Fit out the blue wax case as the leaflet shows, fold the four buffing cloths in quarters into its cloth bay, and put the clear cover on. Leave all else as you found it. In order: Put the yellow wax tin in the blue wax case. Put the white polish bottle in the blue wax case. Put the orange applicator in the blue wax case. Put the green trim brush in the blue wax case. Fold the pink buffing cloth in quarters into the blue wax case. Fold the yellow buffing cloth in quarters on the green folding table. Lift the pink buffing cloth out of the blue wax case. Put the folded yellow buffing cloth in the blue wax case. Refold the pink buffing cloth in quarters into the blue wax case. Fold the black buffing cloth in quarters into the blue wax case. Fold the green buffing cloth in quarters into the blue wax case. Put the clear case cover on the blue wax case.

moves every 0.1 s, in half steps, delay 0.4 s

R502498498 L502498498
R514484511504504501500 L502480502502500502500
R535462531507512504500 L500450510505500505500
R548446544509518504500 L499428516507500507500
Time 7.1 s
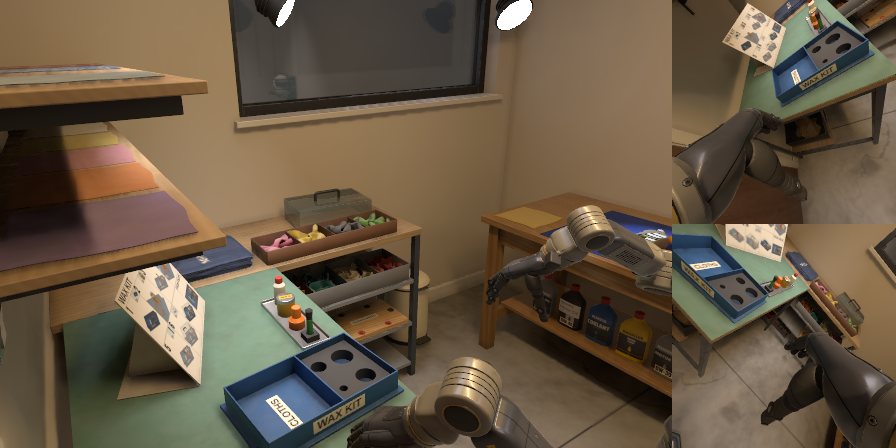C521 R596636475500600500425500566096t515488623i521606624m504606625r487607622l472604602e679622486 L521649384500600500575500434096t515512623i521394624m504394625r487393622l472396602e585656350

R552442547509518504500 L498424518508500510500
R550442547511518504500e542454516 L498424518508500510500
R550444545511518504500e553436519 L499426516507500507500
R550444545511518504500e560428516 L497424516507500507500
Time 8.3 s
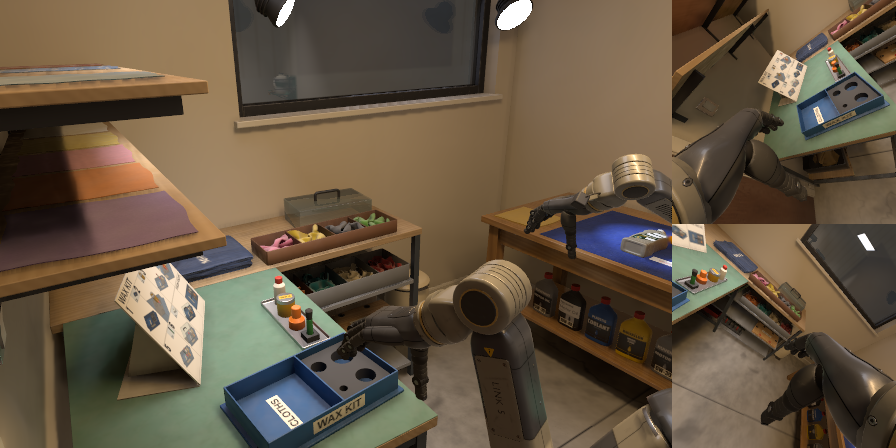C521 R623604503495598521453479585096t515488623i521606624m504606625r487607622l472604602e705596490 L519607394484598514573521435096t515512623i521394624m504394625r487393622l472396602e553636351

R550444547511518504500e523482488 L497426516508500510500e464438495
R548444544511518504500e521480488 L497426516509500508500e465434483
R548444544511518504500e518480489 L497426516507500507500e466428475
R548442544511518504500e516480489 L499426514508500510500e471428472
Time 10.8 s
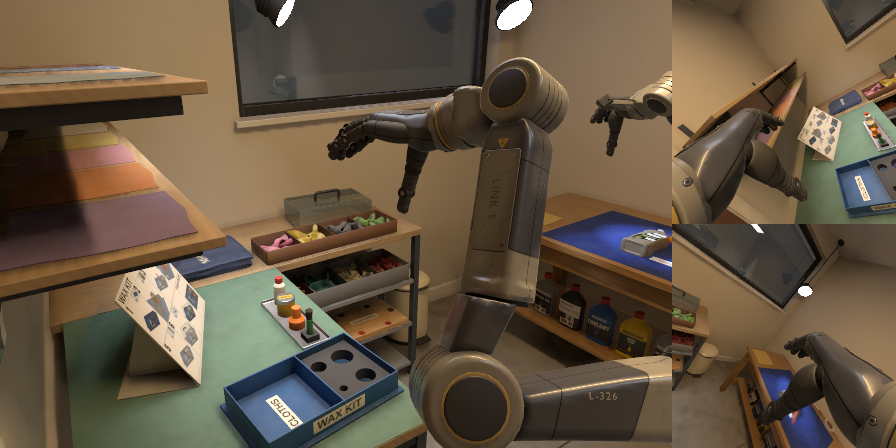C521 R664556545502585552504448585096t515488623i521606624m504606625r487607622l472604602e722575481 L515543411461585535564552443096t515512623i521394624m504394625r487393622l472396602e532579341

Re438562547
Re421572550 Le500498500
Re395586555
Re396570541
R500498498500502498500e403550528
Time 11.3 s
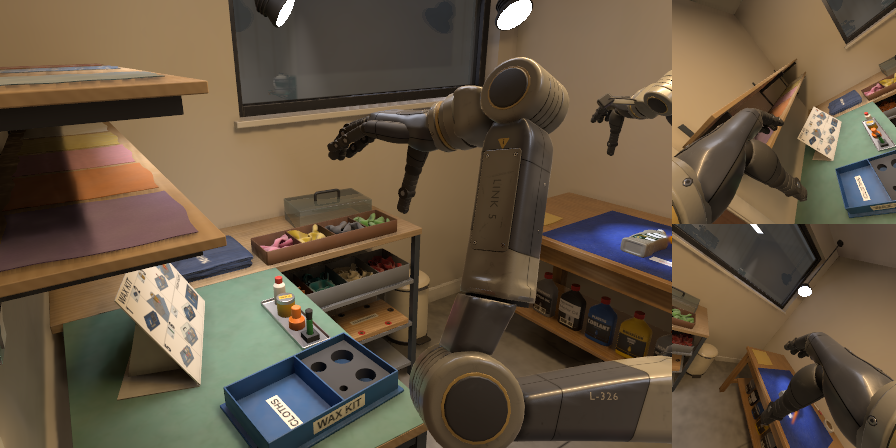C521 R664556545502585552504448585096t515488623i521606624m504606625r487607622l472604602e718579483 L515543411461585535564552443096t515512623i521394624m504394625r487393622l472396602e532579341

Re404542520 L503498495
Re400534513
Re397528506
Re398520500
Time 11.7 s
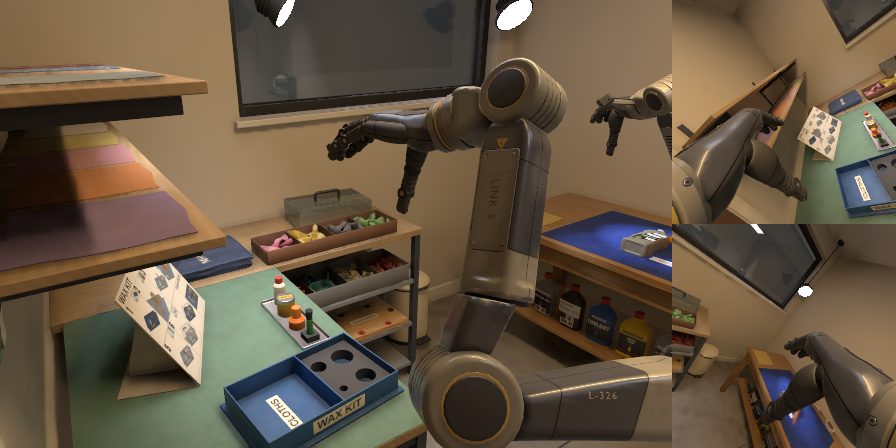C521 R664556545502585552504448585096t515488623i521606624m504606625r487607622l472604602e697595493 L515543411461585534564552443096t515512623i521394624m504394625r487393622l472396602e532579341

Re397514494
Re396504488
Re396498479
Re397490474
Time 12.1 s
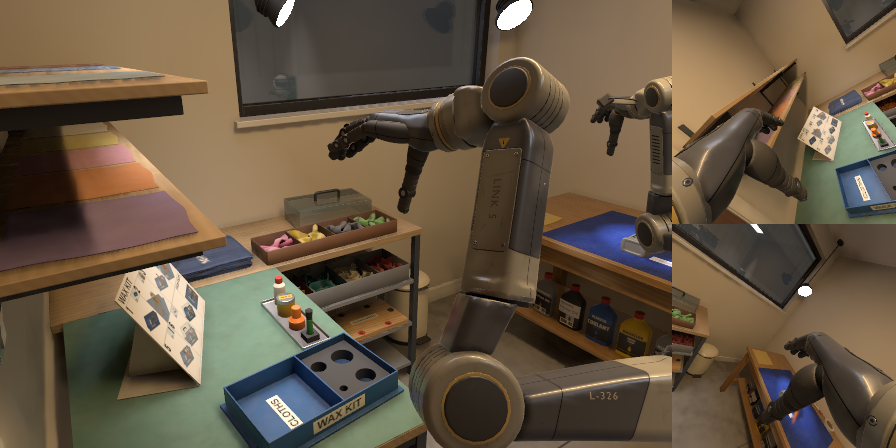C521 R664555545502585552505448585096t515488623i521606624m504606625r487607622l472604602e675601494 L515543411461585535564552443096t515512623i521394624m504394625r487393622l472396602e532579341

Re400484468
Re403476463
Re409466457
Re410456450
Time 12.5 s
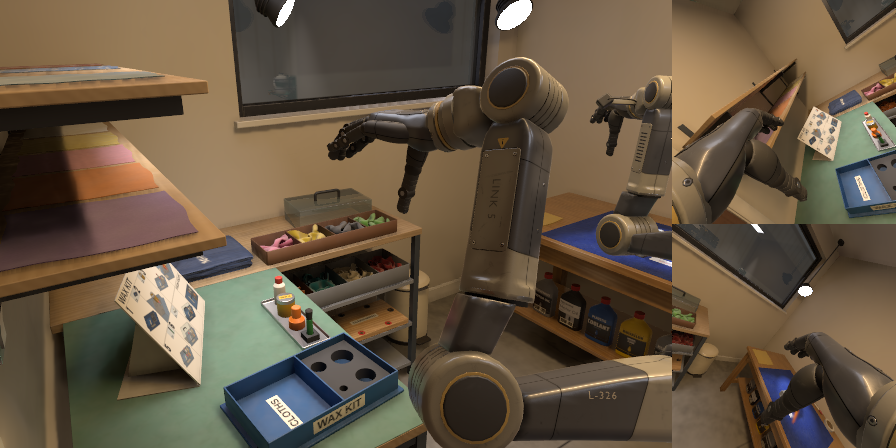C521 R664556545502585552505448585096t515488623i521606624m504606625r487607622l472604602e653600490 L515543411461585535564552443096t515512623i521394624m504394625r487393622l472396602e532579341

R516498491502506500500e428458453
R552498476503516505500e469480480
R583498463504526509500e505494505
R596498460504530511500
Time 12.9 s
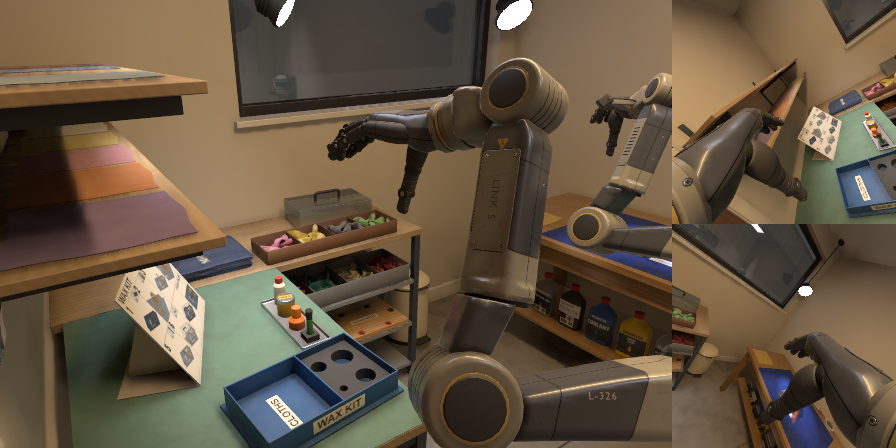C521 R664556545502585552505448585096t515488623i521606624m504606625r487607622l472604602e633593481 L515543411461585535564552443096t515512623i521394624m504394625r487393622l472396602e532579341

R593498461506530513500
R591498461506530513500
R590498459504528511500
R592500459504528511500
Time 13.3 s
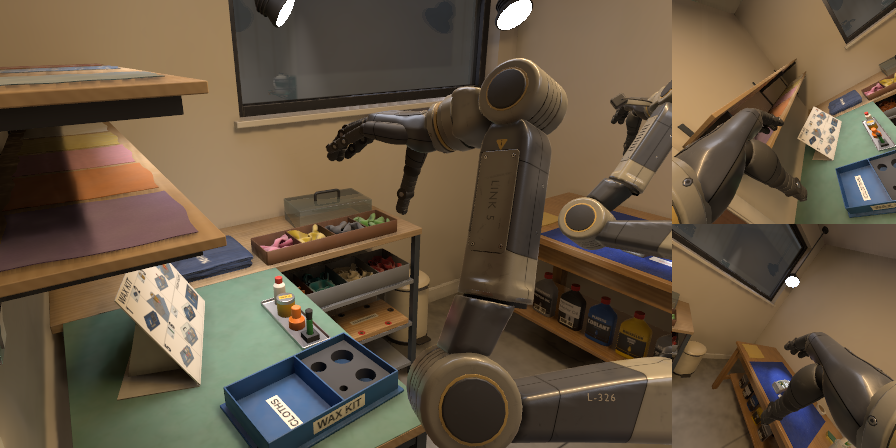C521 R681556537507584554524446581096t515488623i521606624m504606625r487607622l472604602e631589480 L515543410461585535564552443096t515512623i521394624m504394625r487393622l472396602e532579341

R592500459504530511500
R592500459504530511500
R591498461504528511500
R591498461504528511500e539478518
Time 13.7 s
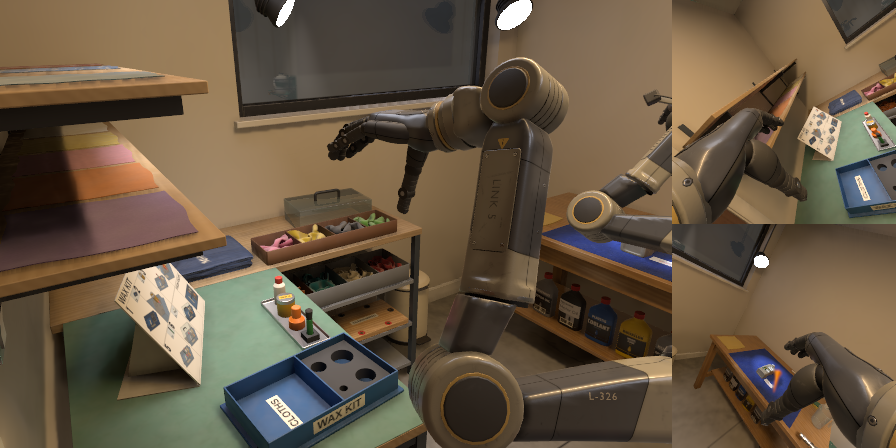C521 R701556529510583555546447571096t515488623i521606624m504606625r487607622l472604602e638586485 L515543410461585535564552443096t515512623i521394624m504394625r487393622l472396602e532579341

R592500459504530511500e538480516
R590500459506530511500
R590500459504530511500
R592498459504528511500
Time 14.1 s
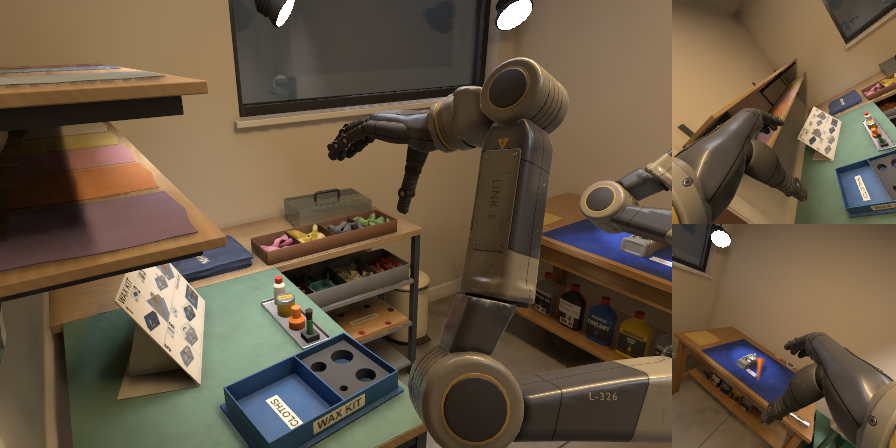C521 R719556522515582555562449560096t515488623i521606624m504606625r487607622l472604602e647582490 L515543411461585535564552443096t515512623i521394624m504394625r487393622l472396602e532579341

R591498461504528511500
R592498459504530511500
R590500459504530511500e563496510
R590498459506530511500e568496507
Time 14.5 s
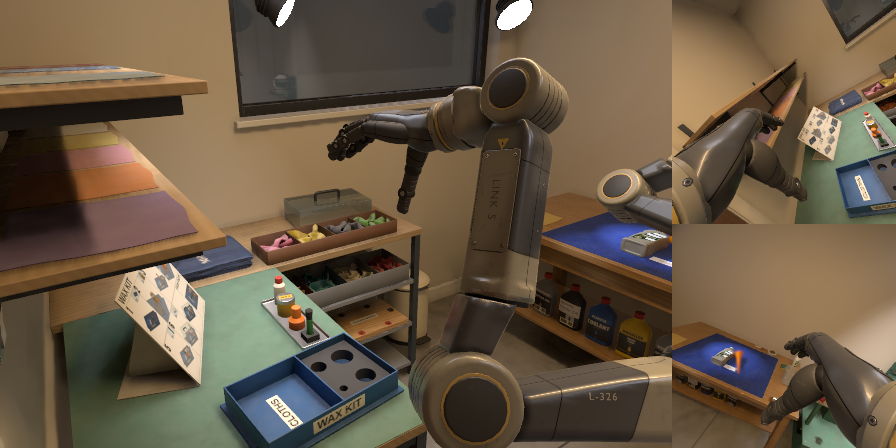C521 R738556513519582554578454543096t515488623i521606624m504606625r487607622l472604602e658578493 L515543411461585535564552443096t515512623i521394624m504394625r487393622l472396602e532579341

R591500461506528511500e580510506
R591500461504528511500e586510501
R576500466502524509500
R541498480503514505500
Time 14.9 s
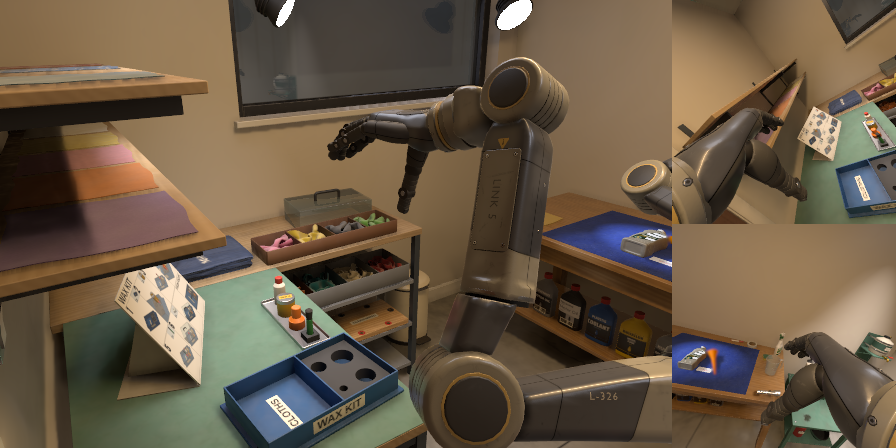C521 R758556505523582552589461522096t515488623i521606624m504606625r487607622l472604602e672575495 L515543411461585535564552443096t515512623i521394624m504394625r487393622l472396602e532579341

hold
hold
hold
hold
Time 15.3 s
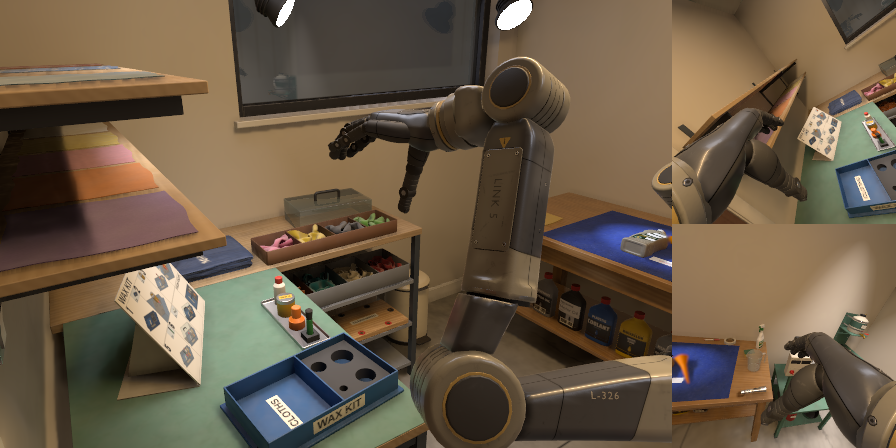C521 R774556499526583550594467507096t515488623i521606624m504606625r487607622l472604602e686575495 L516543411461585535564552443096t515512623i521394624m504394625r487393622l472396602e532579341

hold
R505500495
hold
hold
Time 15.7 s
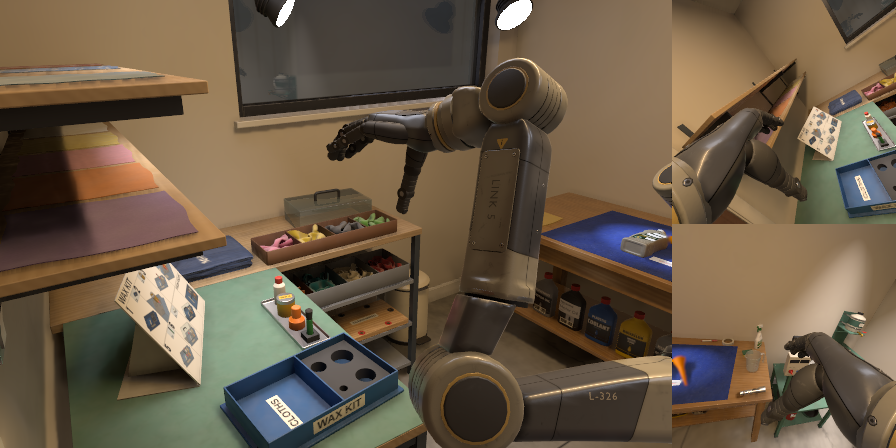C521 R773556499527583550594466506096t515488623i521606624m504606625r487607622l472604602e686575495 L515543411461585535564552443096t515512623i521394624m504394625r487393622l472396602e532579341

hold
R509498473500514498500
R518498449498526498500
R523500437498530498500
R523500437500532498500
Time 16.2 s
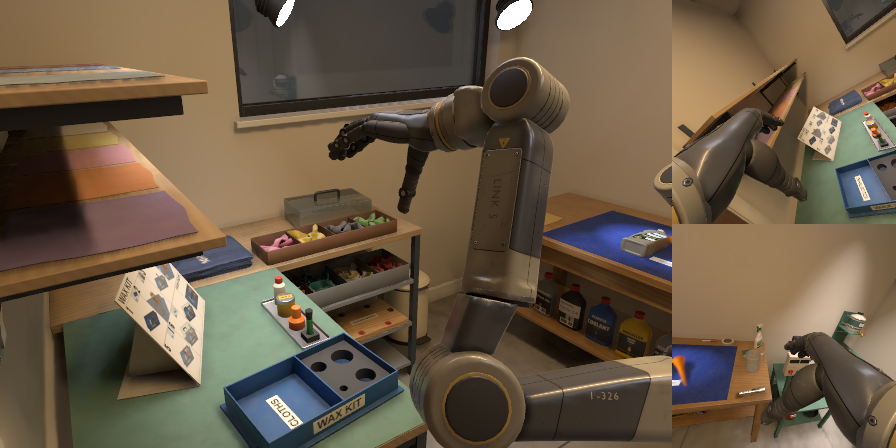C521 R774556498527583550594466506096t515488623i521606624m504606625r487607622l472604602e686575495 L515543411461585535564552443096t515512623i521394624m504394625r487393622l472396602e532579341

R522500439500532500500
R522498441498532500500
R524498441498532498500
R524500441500532498500
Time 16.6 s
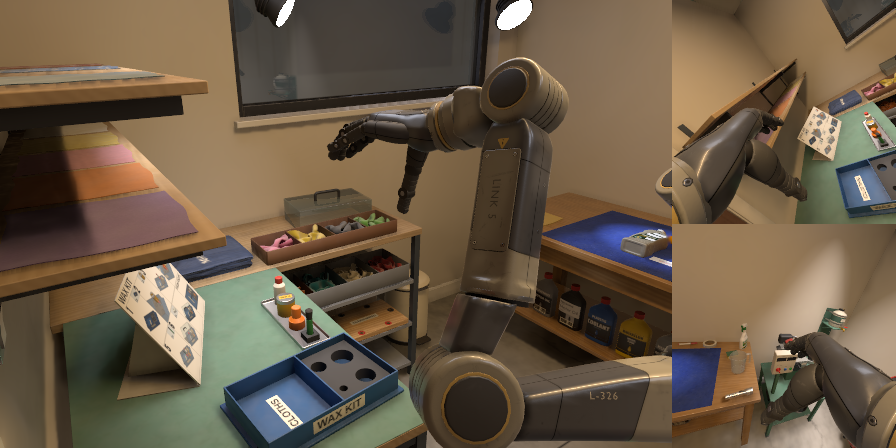C521 R778556488537582544593464489096t515488623i521606624m504606625r487607622l472604602e689578495 L515543411461585535564552443096t515512623i521394624m504394625r487393622l472396602e532579341

R524500440500530498500
R524500441498530500500
R522500441498532500500
R522500441498532498500
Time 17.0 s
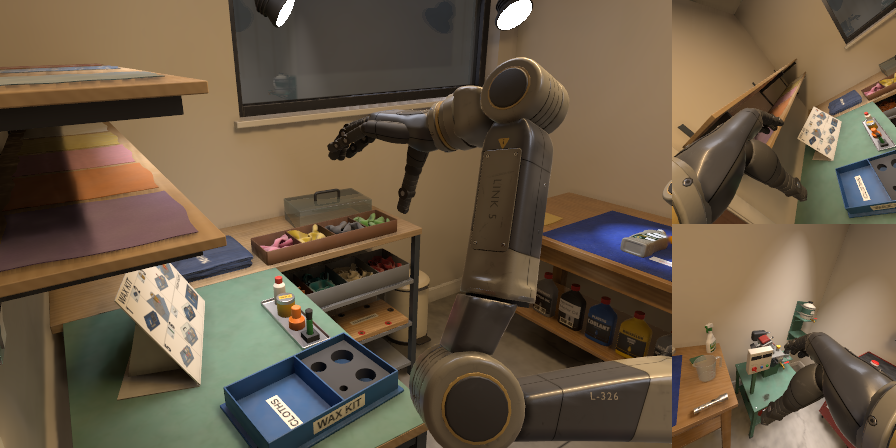C521 R783556475547582533587463467096t515488623i521606624m504606625r487607622l472604602e694581494 L515543411461585535564552443096t515512623i521394624m504394625r487393622l472396602e532579341

R524500441498530498500
R524500441500530498500
R524498441500532498500
R523500445498530498500
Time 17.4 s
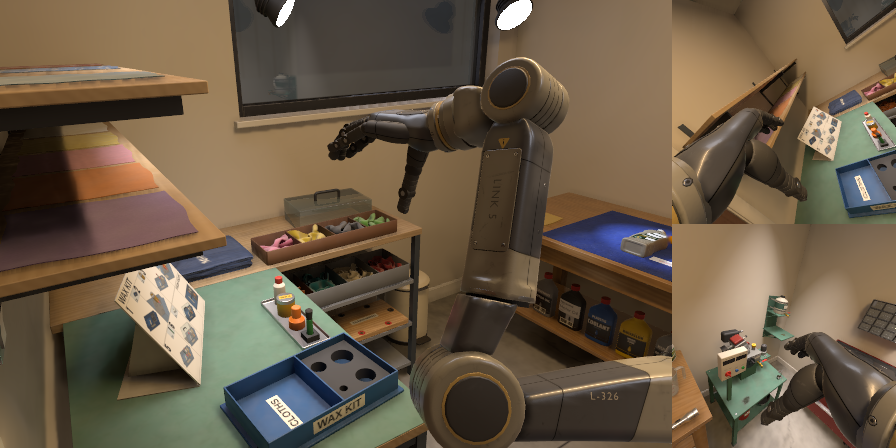C521 R788556462554582521577463448096t515488623i521606624m504606625r487607622l472604602e701584492 L515543411461585535564552443096t515512623i521394624m504394625r487393622l472396602e532579341

R515500464500518500500
R505500487500506500500
hold
hold
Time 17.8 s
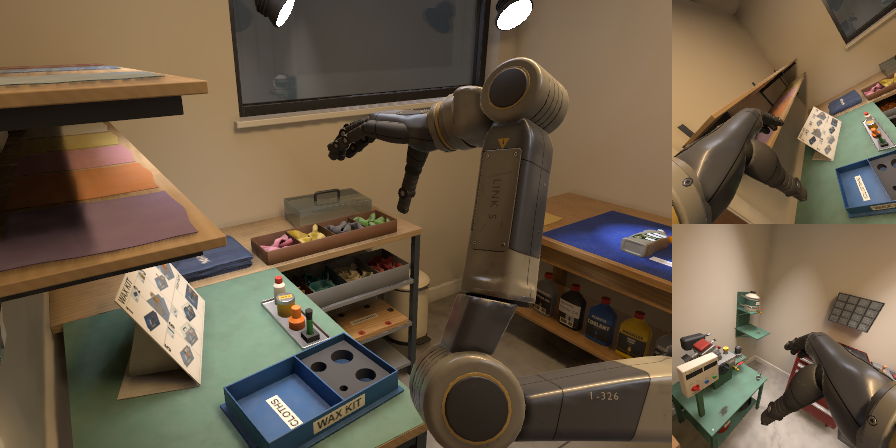C521 R793555450558581507562461432096t515488623i521606624m504606625r487607622l472604602e708587489 L515543411461585535564552443096t515512623i521394624m504394625r487393622l472396602e532579341

R501498496
hold
R496500511500492500500 L504510493500500498500
R480502537500478502500 L505532487496500497500
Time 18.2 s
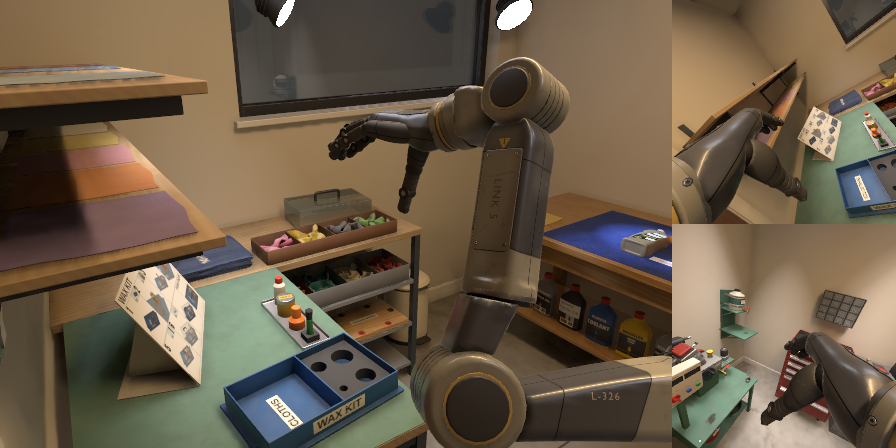C521 R794556447559581504558461429096t515488623i521606624m504606625r487607622l472604602e709587489 L515543411461585535564552443096t515512623i521394624m504394625r487393622l472396602e532579341

R469504555500470502500 L501550484495500495500
R466504560500466502500e449492519 L499554484495500495500
R468504561500466502500e449488519 L502554482495500495500
R470504559500466502500e456490514 L506552481495500495500e503534472
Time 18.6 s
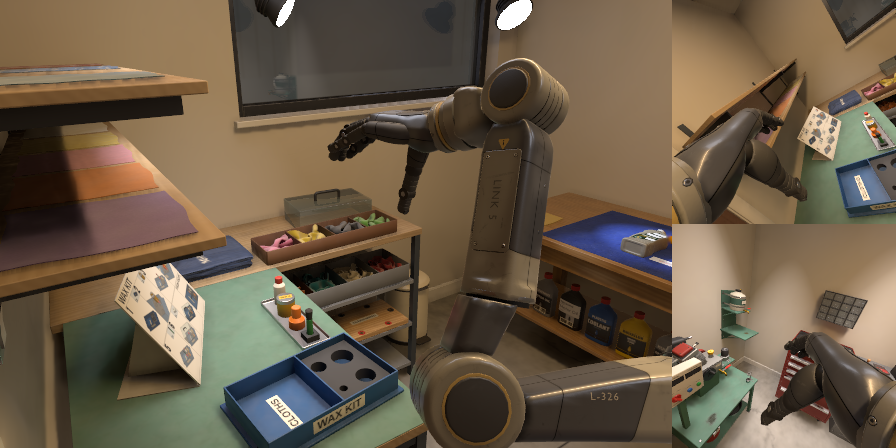C521 R792556451558581508564461433096t515488623i521606624m504606625r487607622l472604602e706587490 L516546410462586534564551443096t515512623i521394624m504394625r487393622l472396602e532582340

R470502557500466502500 L506550481495500493500e506524460
R472504558500466502500 L505552483495500493500e507526456
R470504559500466502500 L503554482495500495500
R469504563500466502500 L503554482495500495500
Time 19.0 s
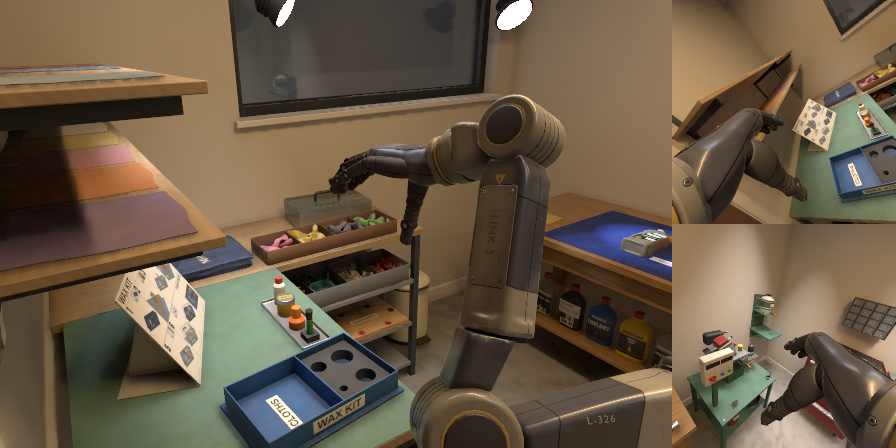C521 R785557464554582520577461449096t515488623i521606624m504606625r487607622l472604602e696585493 L516557407465588531566547441096t515512623i521394624m504394625r487393622l472396602e533590336

R469504563500466502500 L503552484495500493500
R470504561500466502500 L503552484495500493500
R472502560500466502500 L503552482495500495500
R472502560500466502500 L505552483495500495500
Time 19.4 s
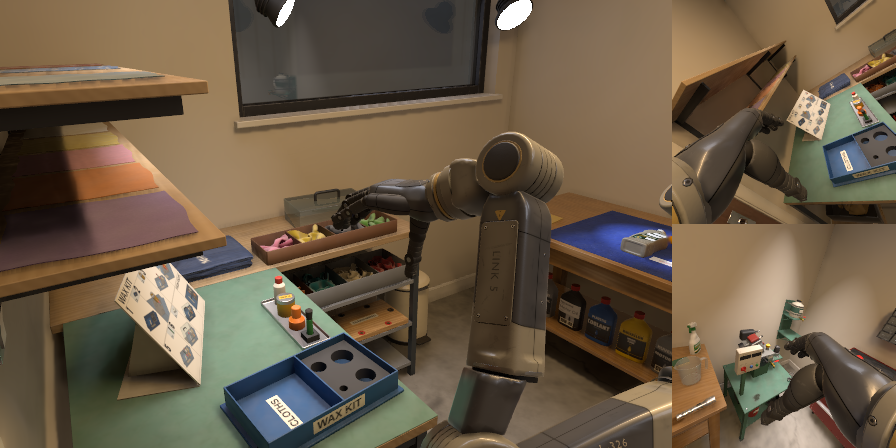C521 R779558478546582532588462471096t515488623i521606624m504606625r487607622l472604602e688584495 L517569403468591527568542440096t515512623i521394624m504394625r487393622l472396602e534597329

R472504560500466502500 L505552483495500495500
R472504562500466502500 L503554482495500495500
R471504564500466502500 L503554482495500495500e521538478
R472504562500468502500 L503552482495500493500
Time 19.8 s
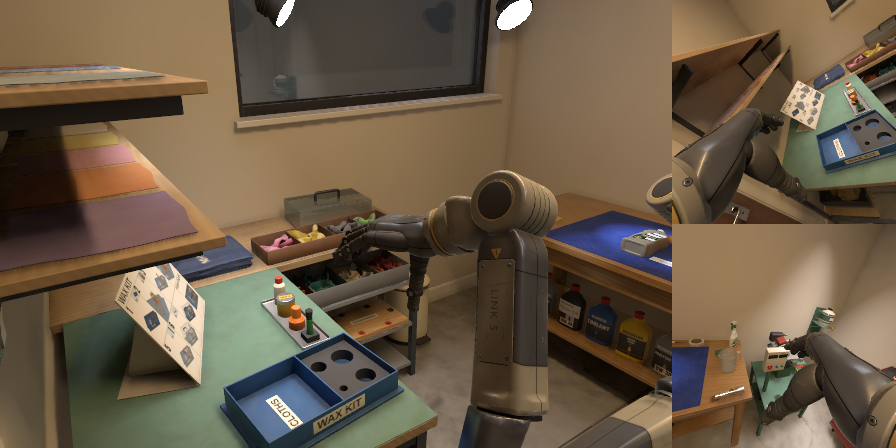C521 R771559492536583542593463495096t515488623i521606624m504606625r487607622l472604602e683582496 L517581400472593524570537438096t515512623i521394624m504394625r487393622l472396602e537606326

R472504562500468502500 L503552484495500493500
R472504562500466502500 L503552484495500495500
R455508550498466500500 L503552482495500495500
R431518531496468497500e455508499 L503552482495500495500
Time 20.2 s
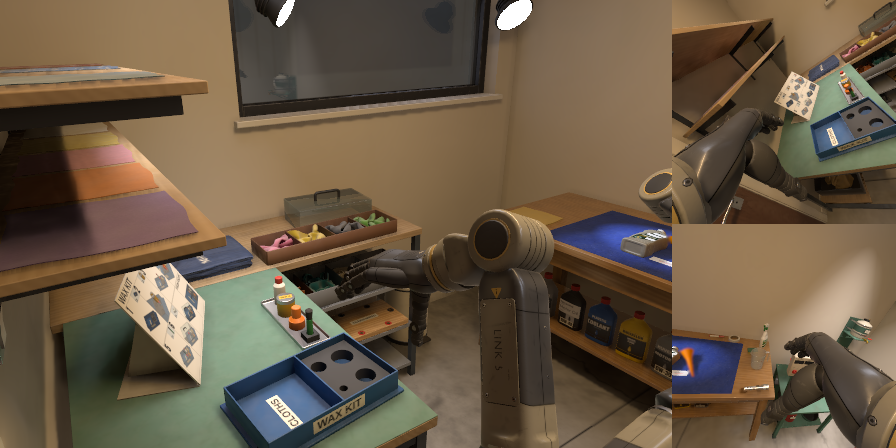C521 R764560507523584549591464519096t515488623i521606624m504606625r487607622l472604602e679580496 L518593397476595521571531437096t515512623i521394624m504394625r487393622l472396602e542615322

R411524519495468495500e437516498 L503554482495500495500
R403526516493468493500 L503554482495500495500
R406526514493468493500 L502554482497500495500
R407526514493468493500 L501552484497502495500
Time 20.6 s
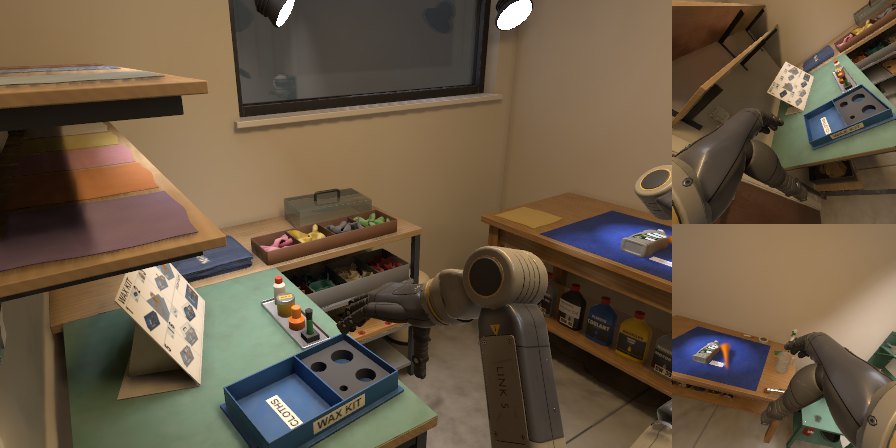C521 R752563520509585551582465544096t515488623i521606624m504606625r487607622l472604602e673579496 L519606393481597517573525436096t515512623i521394624m504394625r487393622l472396602e548624319

R409526517493468493500 L501552486496502497500e539534487
R409526517493470493500 L499552485
R407526516493470495500 L497552485498502498500
R405526516493468495500 L497552485
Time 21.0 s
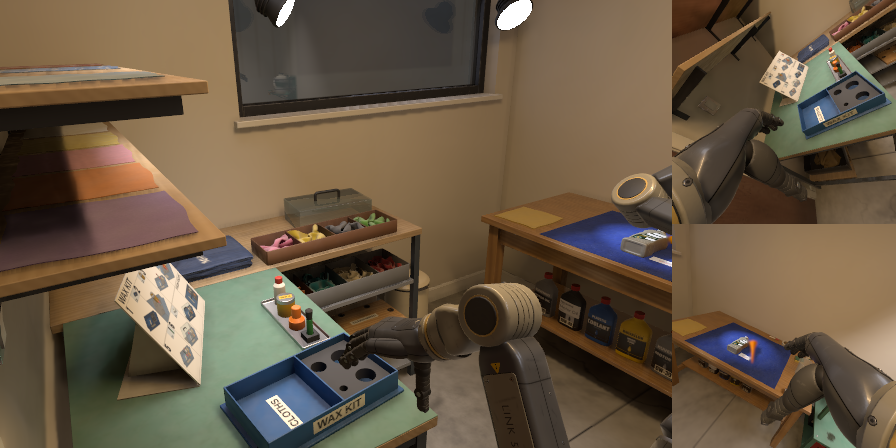C521 R733568523503587549569463562096t515488623i521606624m504606625r487607622l472604602e660585494 L519617390484598514573521435096t515512623i521394624m504394625r487393622l472396602e556633317

R407526516493468493500 L497552485
R407526516493468493500e435514467 L497552485498502500500
R407526516493468495500e429502459 L497552485e551536512
R407526516493468495500e436510461 L495554485498502498500
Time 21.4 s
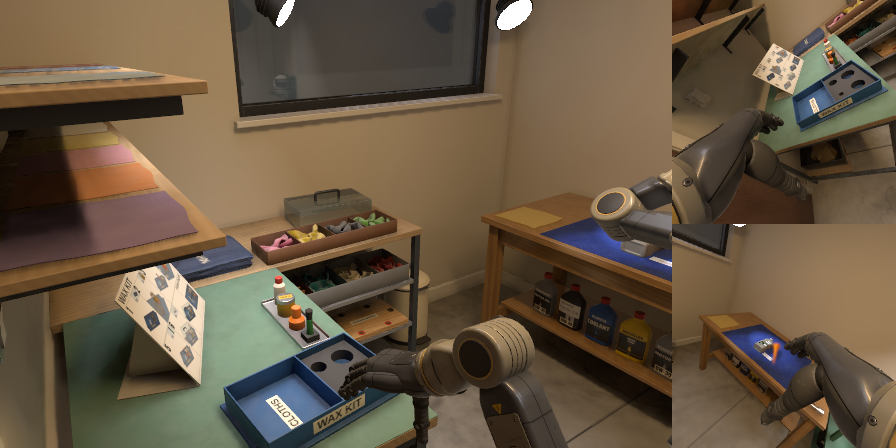C521 R713574527497590544551463578096t515488623i521606624m504606625r487607622l472604602e648591490 L519628387486598512573518434096t515512623i521394624m504394625r487393622l472396602e566641315

R407528516493468493500 L496554487
R407526518493468493500 L496552487
R407526518493468493500 L497552485498502500500
R407526518493468493500 L497552485
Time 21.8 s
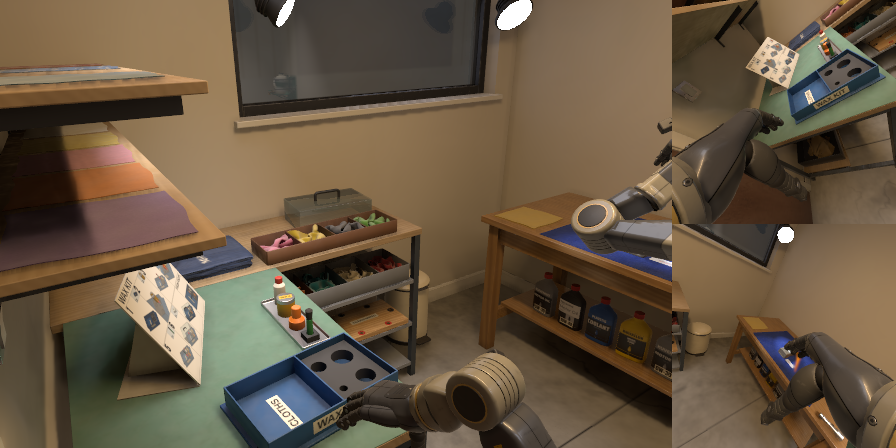C521 R689581531492592537525466590096t515488623i521606624m504606625r487607622l472604602e635594482 L518642384488599512572517432096t515512623i521394624m504394625r487393622l472396602e578649317

R413528499495470493500 L497552485
R423534466493472493500e466526457 L496552487498502498500
R432536444493474495500e447508439 L497552485
R435538438493476495500e436488422 L497554485
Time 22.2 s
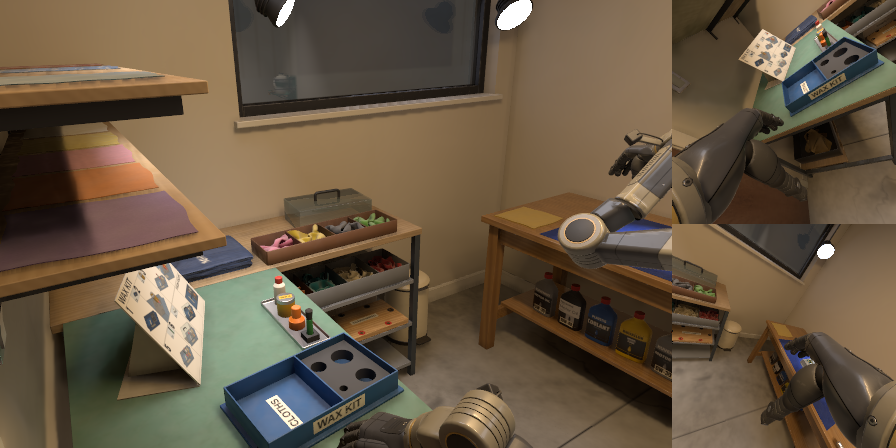C521 R668587535489595530501470595096t515488623i521606624m504606625r487607622l472604602e627600475 L516654381488599511571516431096t515512623i521394624m504394625r487393622l472396602e589654320

R433538438491474494500e435478414 L497554485500502500500
R433538438491474492500e441474405 L496552487498502500500e527508528
R435538438491474492500e448476400 L496552487498502498500e524508533
R434538440491474492500e465496409 L496552487498502498500
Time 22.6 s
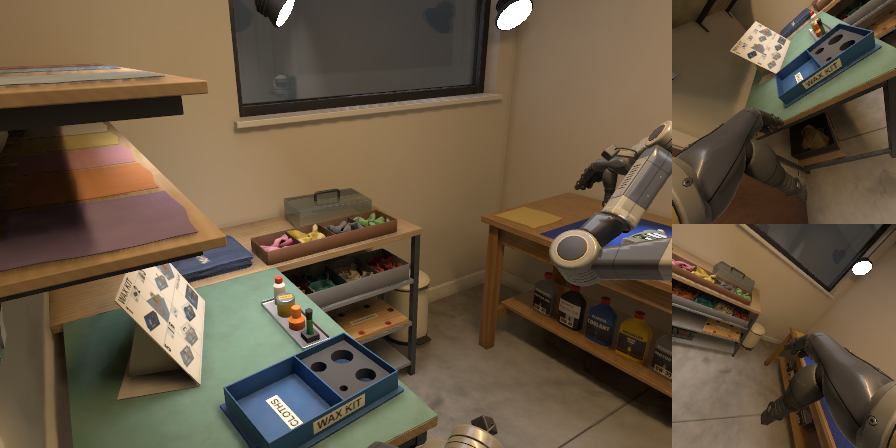C521 R653594527489596524482474595096t515488623i521606624m504606625r487607622l472604602e617602462 L516664379490599510571514431096t515512623i521394624m504394625r487393622l472396602e598657325

R434538440491476492500e477506412 L496552487498502500500
R434538440491476492500e481506409 L497552485
R433538438493474493500e492516415 L497552485500502500500
R433540438491474494500e501530423 L496550487498502500500e509502516
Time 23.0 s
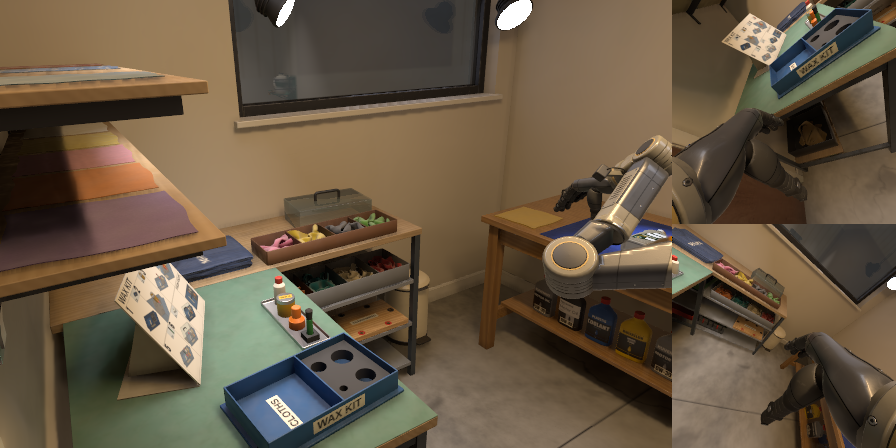C521 R636604512491598515460482590096t515488623i521606624m504606625r487607622l472604602e606599442 L514677376492599509569513429096t515512623i521394624m504394625r487393622l472396602e604659332

R432540440491474494500e506532428 L498552487
R434538442491474492500e511532433 L498552489498502498500
R434538442493474493500e515530434 L496552487
R432538440493474495500e519528434 L496552487498502500500
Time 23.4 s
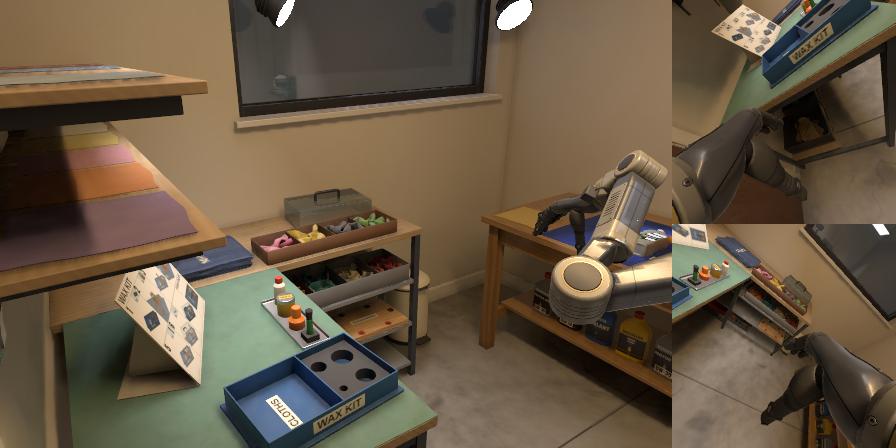C521 R623611500494599509445489583096t515488623i521606624m504606625r487607622l472604602e604603423 L513688373492599509569512428096t515512623i521394624m504394625r487393622l472396602e607660335

R448530451493480496500e516520452 L498540489
R478514477 L501516494
hold
R505498503500500500500
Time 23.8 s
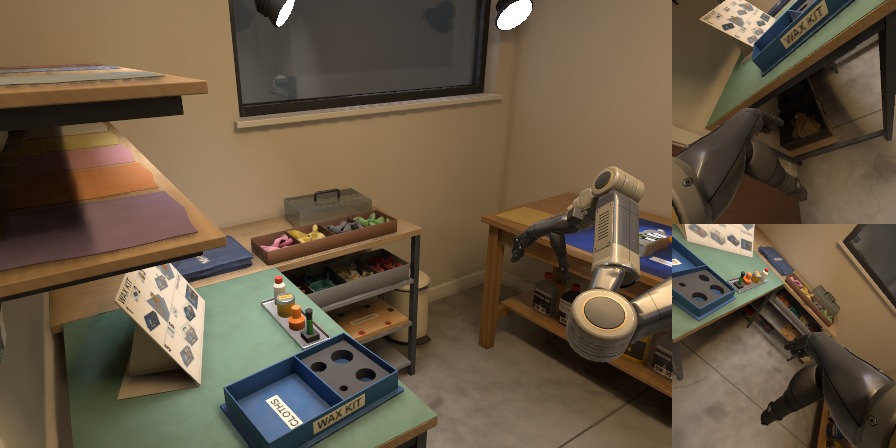C521 R606621485499600502428498569096t515488623i521606624m504606625r487607622l472604602e607610408 L512701370494600507568510427096t515512623i521394624m504394625r487393622l472396602e607660336

hold
hold
hold
hold
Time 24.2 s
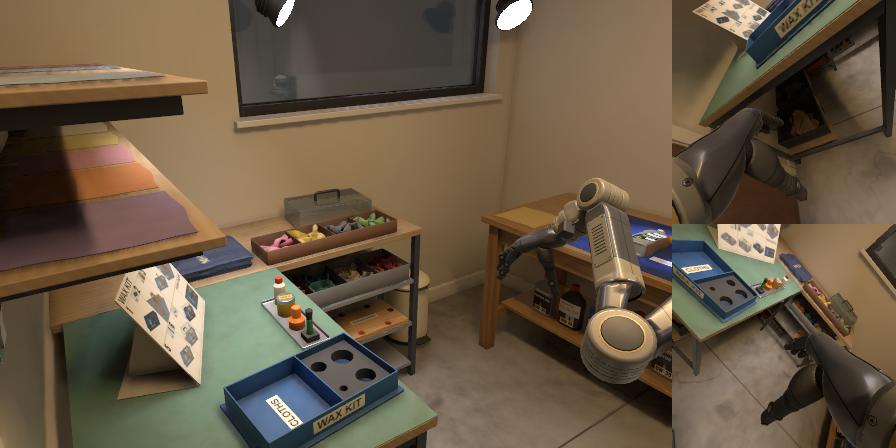C521 R603623482500600500425500566096t515488623i521606624m504606625r487607622l472604602e608611405 L512703369493600507568510427096t515512623i521394624m504394625r487393622l472396602e607659336

R502498502 L502496502
hold
R504500503
hold
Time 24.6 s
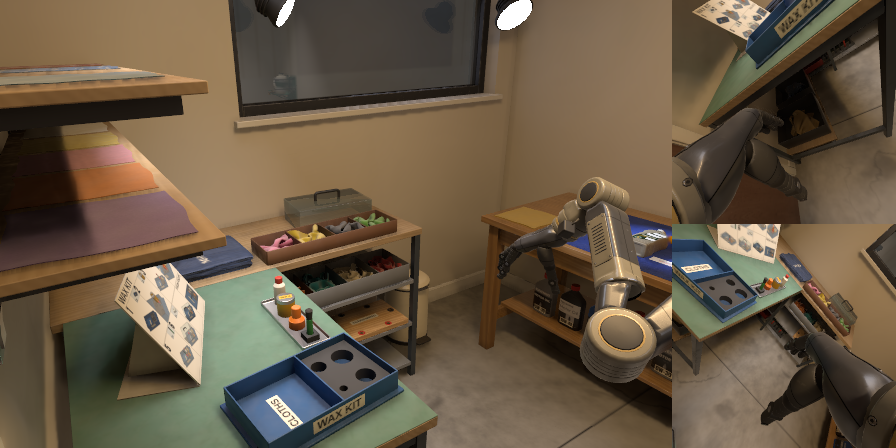C521 R603623482500600500425500566096t515488623i521606624m504606625r487607622l472604602e608611405 L512703369493600507568510427096t515512623i521394624m504394625r487393622l472396602e607659336

hold
R516480509503512505500 L510460510502500500500
R531460518504524511500 L517422520502498502500
R537452521504528513500 L520406522502498502500
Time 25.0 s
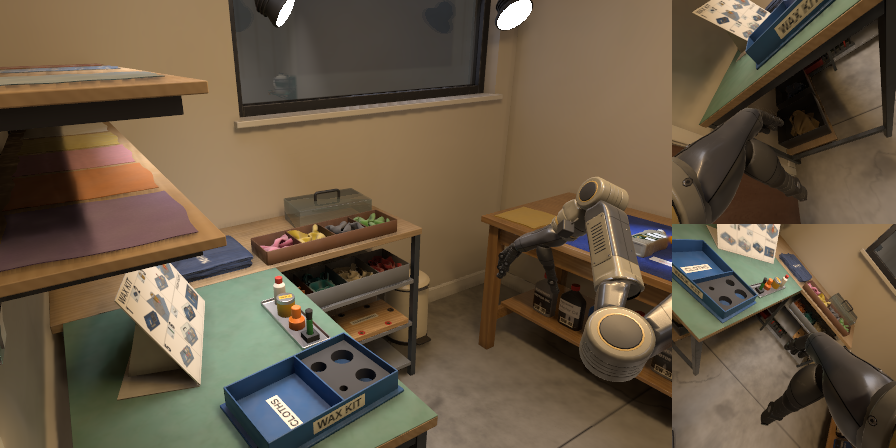C521 R603623483500600500425500566096t515488623i521606624m504606625r487607622l472604602e608611405 L512703370493600507568510427096t515512623i521394624m504394625r487393622l472396602e607659336

R537454521504528511500 L520406522504498503500
R535454521506528511500 L518406520504498503500
R535454521506528511500e489474512 L518408520502498502500
R535454521506528511500 L518408520502498502500
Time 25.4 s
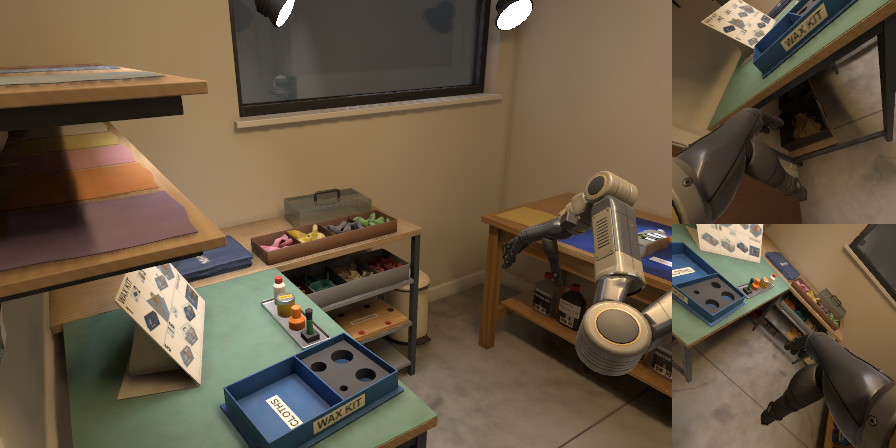C521 R609615487493600503437493578096t515488623i521606624m504606625r487607622l472604602e607608408 L515687374492599509568512428096t515512623i521394624m504394625r487393622l472396602e608659337

R535454521506528511500 L518408522504498503500
R535454521506528511500 L518408522504498503500e447490459
R535454521504526511500 L520408520504498501500e436484455
R535454521504526511500 L520408520504498501500e425478459
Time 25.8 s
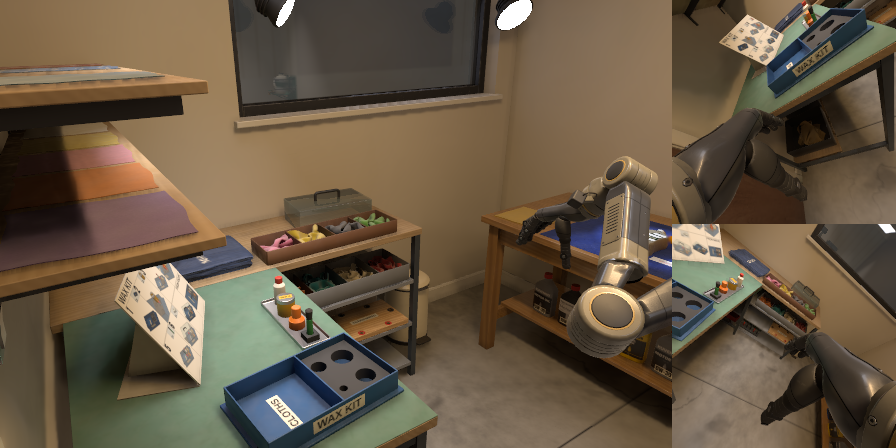C521 R614606491487599509454486588096t515488623i521606624m504606625r487607622l472604602e604602411 L518670378490599510569514429096t515512623i521394624m504394625r487393622l472396602e604659334

R535456521506528511500 L518408522504498503500e417472465
R533456521506528511500 L518408522502498502500e408464472
R533454521506528511500 L520408520502498502500e402454479
R535454521506528511500 L518408520504496503500e400448488
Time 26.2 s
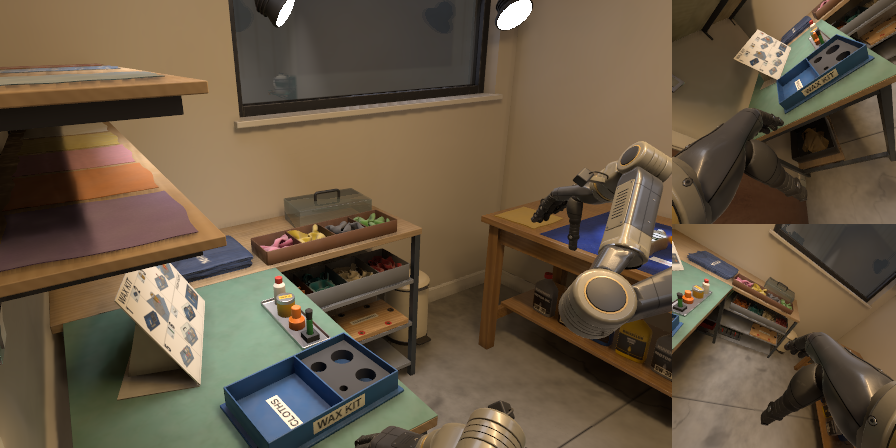C521 R621596496481597516474480594096t515488623i521606624m504606625r487607622l472604602e603597416 L522650382488599512570517431096t515512623i521394624m504394625r487393622l472396602e591656326

R535456521504528511500 L518408522e400440499
R535456521504528511500 L520408522504498503500e402430511
R535454521506528511500 L518408522e407422514
R535454521506526511500 L518408522504498503500e410402503
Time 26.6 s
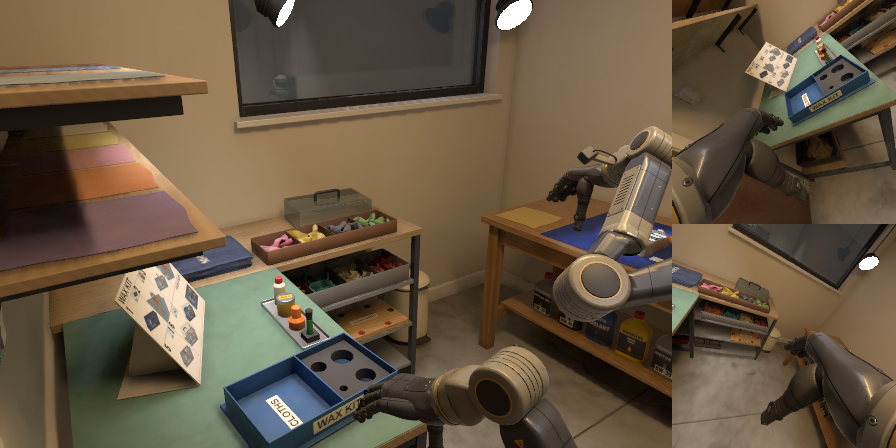C521 R628586501477594525497474596096t515488623i521606624m504606625r487607622l472604602e602592420 L525630387485598513571520433096t515512623i521394624m504394625r487393622l472396602e571647321

R535454521506528511500 L520408520e417382486
R533456521506528511500 L520408520502498502500e429368478
R531458518504526511500 L518412520504498503500e449370480
R522474511503516507500 L514446511e476422487
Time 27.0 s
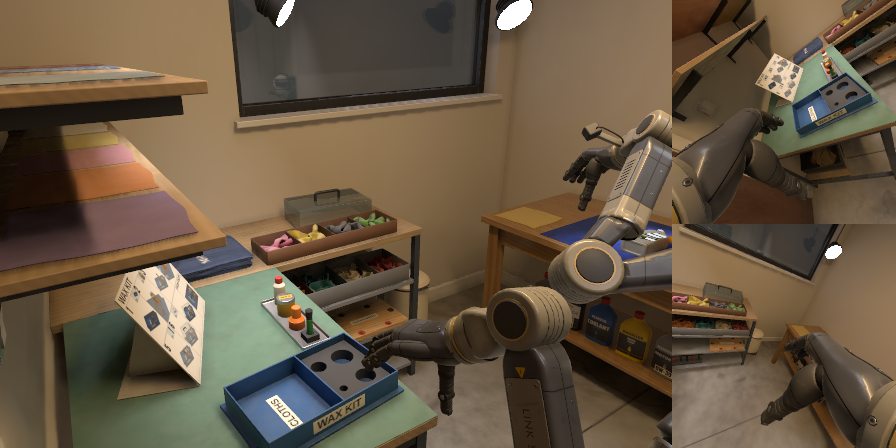C521 R635576506475591533519471594096t515488623i521606624m504606625r487607622l472604602e602588426 L528610392483597515572523434096t515512623i521394624m504394625r487393622l472396602e550629322

R509492504 L507482504
L502498500
hold
hold
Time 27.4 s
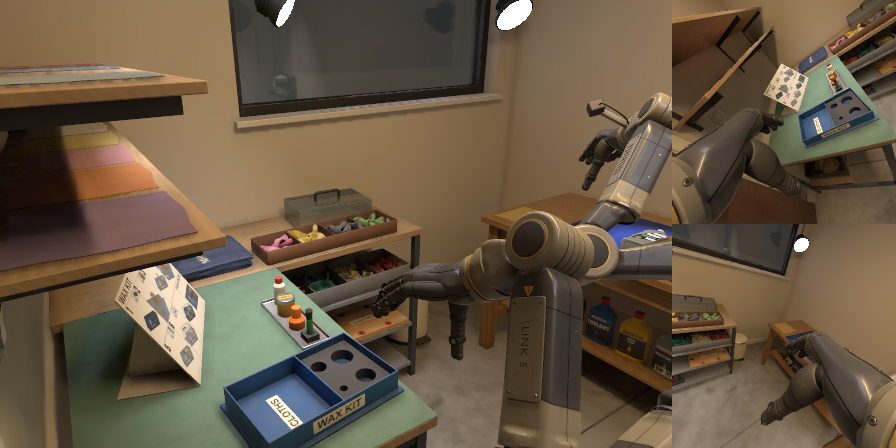C521 R640568510475588540538471588096t515488623i521606624m504606625r487607622l472604602e602584431 L532593396481597516572525435096t515512623i521394624m504394625r487393622l472396602e539604319

hold
hold
hold
hold
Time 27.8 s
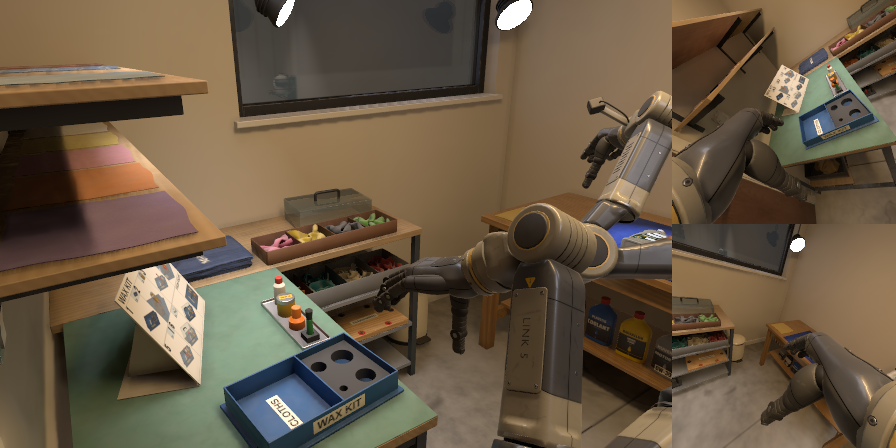C521 R640568510475588540538470588096t515488623i521606624m504606625r487607622l472604602e602584431 L532593396482597517572525435096t515512623i521394624m504394625r487393622l472396602e539604319

R504500501 B501499500
B504495500
B509489500
L503498505 B514484500
B518479500
B523473500
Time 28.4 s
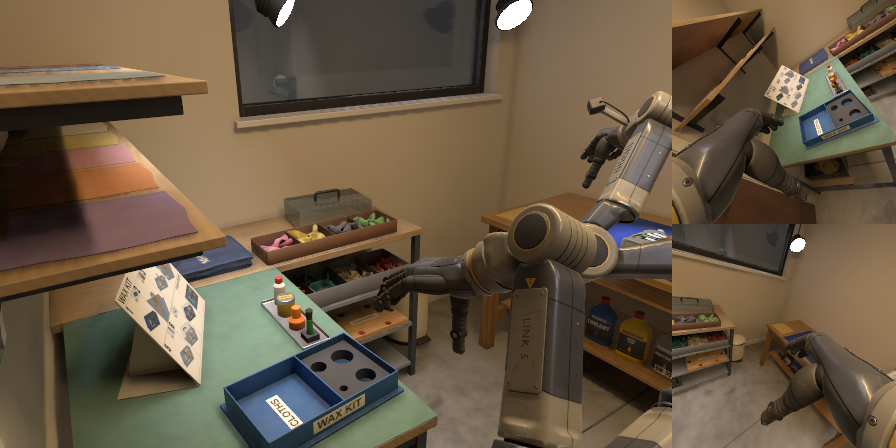C521 R640568510475588541538470588096t515488623i521606624m504606625r487607622l472604602e603584432 L532593396482597517572525436096t515512623i521394624m504394625r487393622l472396602e539604320

B527468499
B530464499
B533460500
B537457500
